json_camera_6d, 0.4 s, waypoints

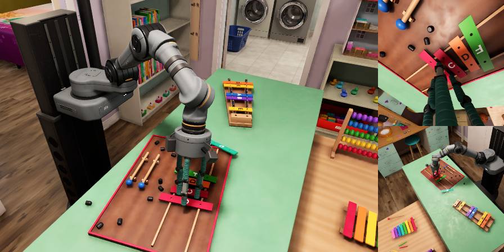R -6 200 788, -9 95 31, 24 -28 93, 47. Base. Camera 665, 2 -81 -58
{"arm": {"position": [-0.006, 0.200, 0.788], "rotation": [-0.967, -0.156, 0.199, 0.237, -0.282, 0.930], "gripper": 0.047}, "base": [0.000, 0.000, 0.000]}

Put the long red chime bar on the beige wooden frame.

{"arm": {"position": [-0.006, 0.202, 0.794], "rotation": [-0.967, -0.158, 0.198, 0.239, -0.305, 0.922], "gripper": 0.047}, "base": [0.000, 0.000, 0.000]}
